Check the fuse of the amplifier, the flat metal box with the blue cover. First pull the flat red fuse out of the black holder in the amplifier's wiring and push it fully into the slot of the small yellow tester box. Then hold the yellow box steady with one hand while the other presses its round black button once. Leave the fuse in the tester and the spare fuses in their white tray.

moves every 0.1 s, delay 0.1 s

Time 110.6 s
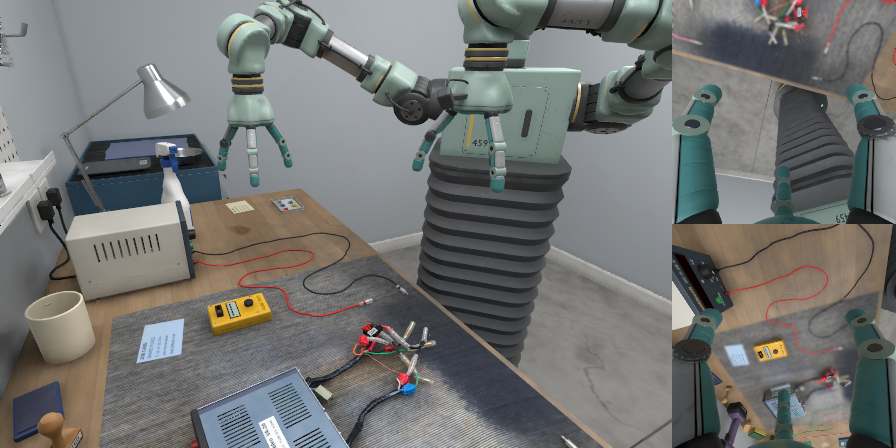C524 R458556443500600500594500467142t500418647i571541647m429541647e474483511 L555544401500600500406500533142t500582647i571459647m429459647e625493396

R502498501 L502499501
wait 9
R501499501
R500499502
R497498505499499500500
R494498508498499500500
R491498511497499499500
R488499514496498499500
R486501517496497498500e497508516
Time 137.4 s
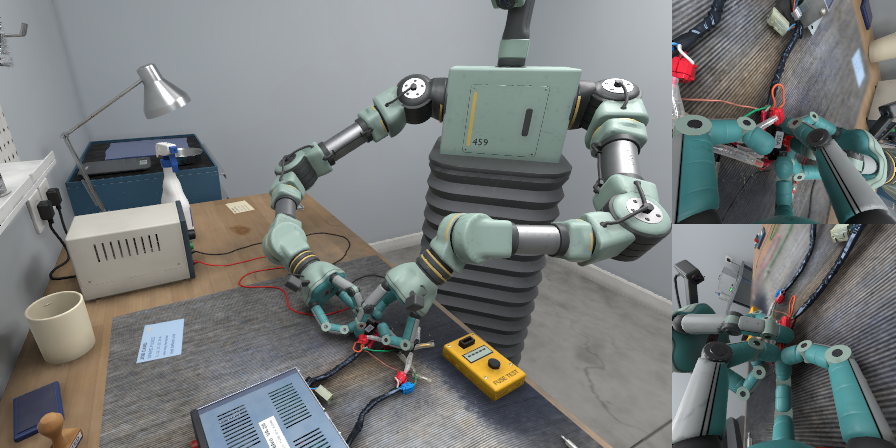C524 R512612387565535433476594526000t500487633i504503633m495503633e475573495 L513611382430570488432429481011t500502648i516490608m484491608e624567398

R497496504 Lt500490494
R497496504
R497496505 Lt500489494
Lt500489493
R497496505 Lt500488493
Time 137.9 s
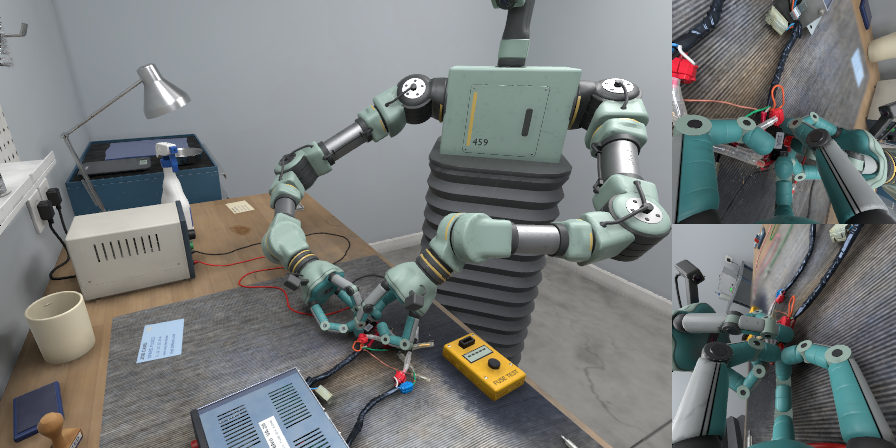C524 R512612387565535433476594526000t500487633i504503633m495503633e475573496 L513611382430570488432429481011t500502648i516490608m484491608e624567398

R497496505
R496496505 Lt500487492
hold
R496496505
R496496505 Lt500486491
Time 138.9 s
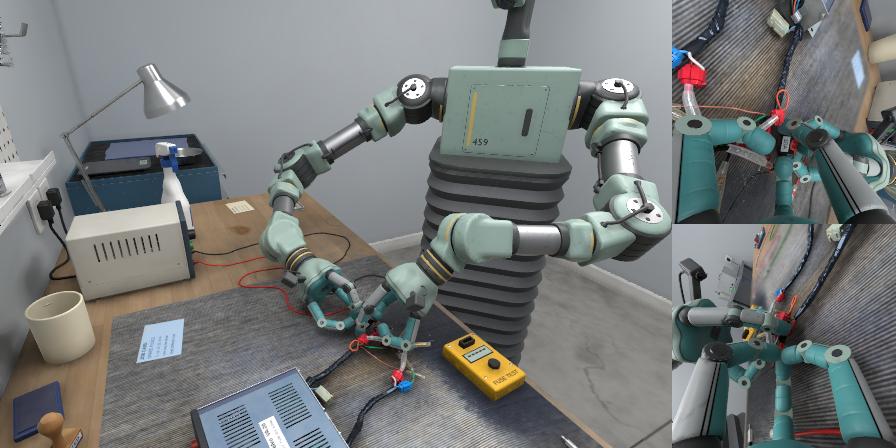C524 R510612389565535433476593526000t500487633i504503633m494503633e474572497 L513611381430570487432429481009t500500646i516490608m484491608e624567398

hold
hold
Rt500515489i480488480m521488480 Lt500488493
R499496502t500512491i482490484m518490484
Rt500510493i485491487m515492487
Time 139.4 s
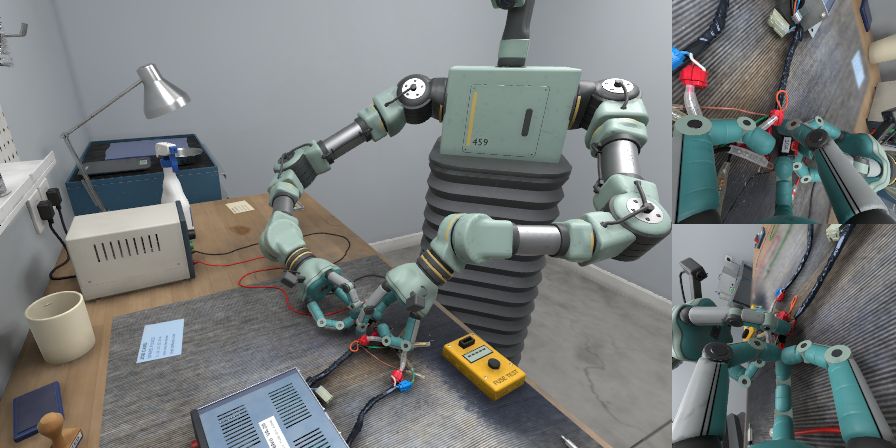C524 R510612389565535433476594526000t500488633i504503633m494503634e474572497 L513611381430570487432429481010t500499646i516490608m484491608e624567398

R498496503t500507495i489493491m512494491 Lt500489493
R498496504i489495491
R498496504t500506496i489495490m513494489
R499496504t500507495i488494489m514494488
Ri487494488m515494487
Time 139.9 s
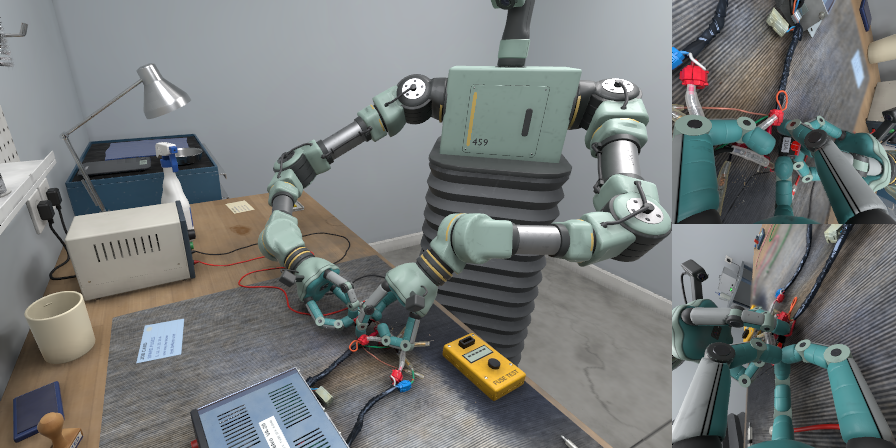C524 R509612389565535432476594526000t500490632i505501634m494501634e474572498 L513611381430570487432429481010t500499647i516490608m484491608e625567398

Rt500508495m515493487 Lt500490493
Rt500508494i486493487m516493486
Ri485493486m516492485
Rt500509493m517492484
Rt500510493i484492485
Ri483492484m518491483
Rt500510492i483491483m519491482
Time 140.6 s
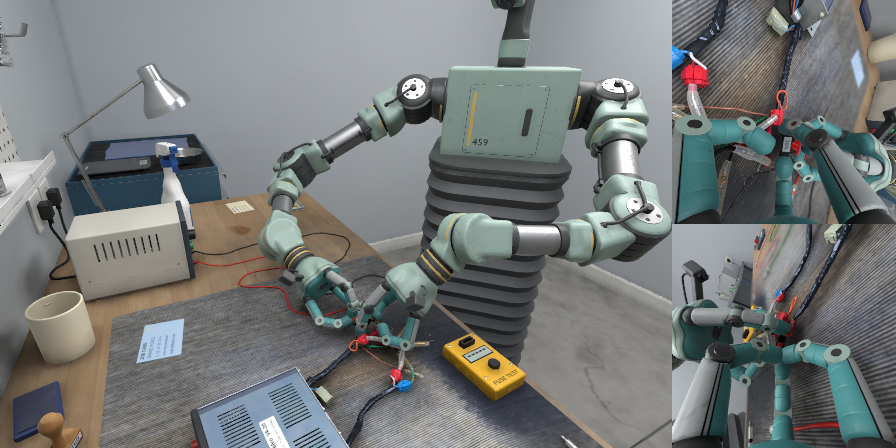C524 R509612390565535432476594526000t500491632i505501634m494502634e474572498 L513611382430570487432429481009t500500647i516490608m484491608e625567398

Rt500511492i482491483
Rt500511491i482491482m520490481
R500497503t500512491i481490481m520490480
R499497504t500512490i481490480m521490479
Rt500513490i480490479m521489478
R499496504m522489478
R499496504t500514489i479489478m522489477
